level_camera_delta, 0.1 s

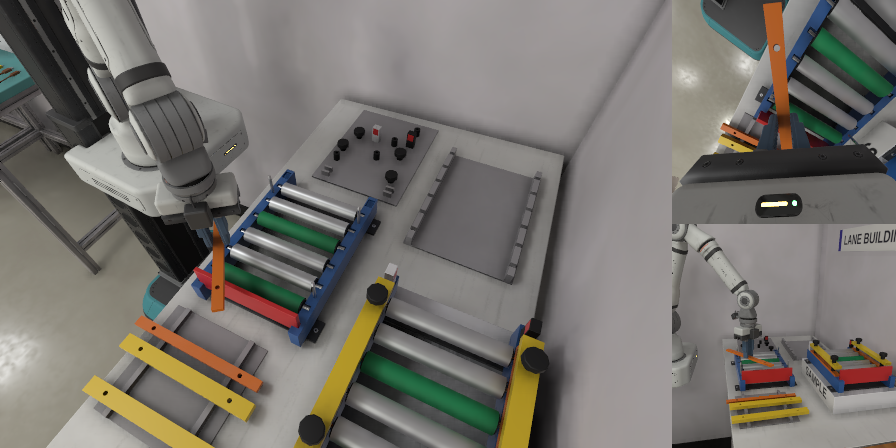R -216 503 385, 0 100 0, 98 1 18, 17. Base. Camera 1501, -2 78 63, 100 3 0

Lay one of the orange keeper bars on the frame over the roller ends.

R505497530500520500483 B500500500
